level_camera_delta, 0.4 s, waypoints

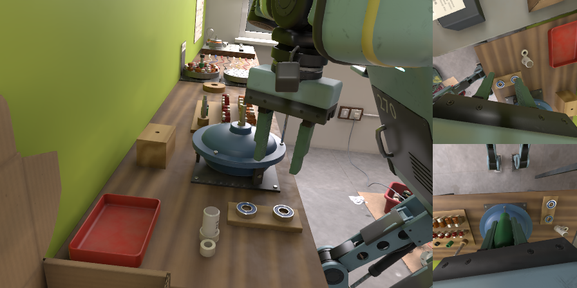R 187 178 713, 1 100 0, 13 0 -99, 27. L 107 204 416, -2 100 1, -84 -2 55, 45. Base. Camera 387, 4 42 91, 100 -9 0

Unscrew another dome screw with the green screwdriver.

R499500501499492500473 L500500500500500500500
